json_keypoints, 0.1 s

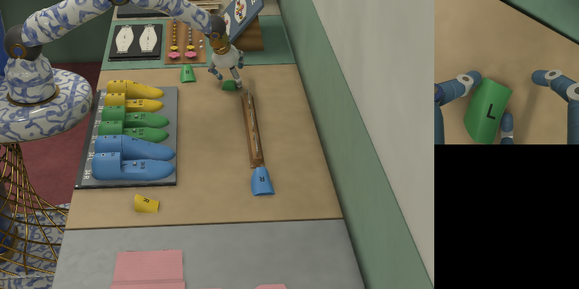R 686 169 28, 25 40 -88, 96 -22 17, 72, tips 0 -44 146, 39 22 147, -38 22 146. Base. Camera 566 -1792 1078, 3 83 -56, 100 -4 -2
{"arm": {"points": [656.2, 121.1, 133.9, 641.8, 179.0, 20.1, 730.5, 159.2, 36.2], "thumb": [0.0, -44.2, 146.3], "index": [38.6, 21.8, 146.5], "middle": [-37.8, 22.5, 146.3]}, "base": [0.0, 0.0, 0.000]}

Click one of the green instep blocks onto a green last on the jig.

{"arm": {"points": [657.0, 121.4, 137.0, 642.3, 179.3, 23.2, 730.9, 159.6, 39.1], "thumb": [0.0, -44.4, 146.2], "index": [39.4, 22.1, 146.6], "middle": [-37.7, 22.1, 146.4]}, "base": [0.1, -0.1, 0.000]}
